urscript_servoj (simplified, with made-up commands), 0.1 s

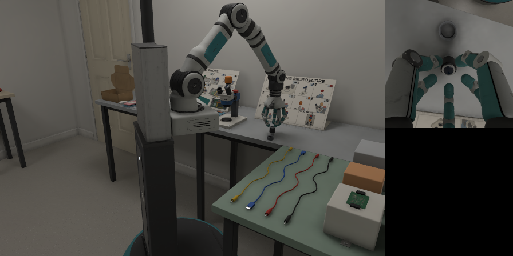R joints -14 36 104 0 40 -71, 572 125 830, -1 -1 -100, 9 100 -1, 43, tips 0 -30 146, 28 -9 147, 18 24 146, -17 24 146, -28 -9 146. Torso joints 637. Base. Camera -276 -1143 1336, 28 90 -34, 95 -30 -2
servoj([-0.2396, 0.6222, 1.8226, -0.0039, 0.7027, -1.2386])
rq_move(185)
set_thumb([0.000, -0.030, 0.146])
set_index([0.028, -0.009, 0.147])
set_middle([0.018, 0.024, 0.146])
set_ring([-0.017, 0.024, 0.146])
set_little([-0.028, -0.009, 0.146])
set_torso([0.637])
set_base([0.000, 0.000, 0.0000])

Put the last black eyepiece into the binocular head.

servoj([-0.2392, 0.6666, 1.8179, -0.0041, 0.6607, -1.2386])
rq_move(184)
set_thumb([0.000, -0.030, 0.147])
set_index([0.028, -0.009, 0.146])
set_little([-0.028, -0.009, 0.147])
